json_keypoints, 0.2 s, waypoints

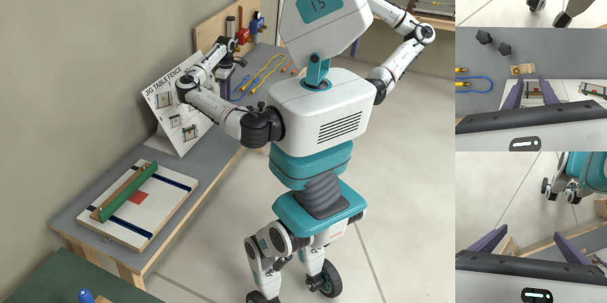R 310 -340 292, -1 0 -100, 0 100 0, 128. L 518 87 99, -2 0 -100, -67 74 1, 42. Base. Camera -721 755 965, 68 -37 -63, -48 -88 0
{"right": {"points": [310.5, -339.8, 412.4, 309.9, -413.7, 292.3, 309.7, -265.7, 292.5]}, "left": {"points": [520.2, 86.3, 219.1, 497.6, 109.7, 99.5, 539.0, 64.1, 98.6]}, "base": [0.0, 0.0, 0.000]}

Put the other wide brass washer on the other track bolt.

{"right": {"points": [310.6, -340.1, 412.2, 309.9, -413.7, 292.0, 309.7, -265.7, 292.4]}, "left": {"points": [537.9, 47.6, 205.9, 516.9, 69.7, 85.8, 558.9, 24.6, 86.0]}, "base": [0.1, 0.0, 0.000]}
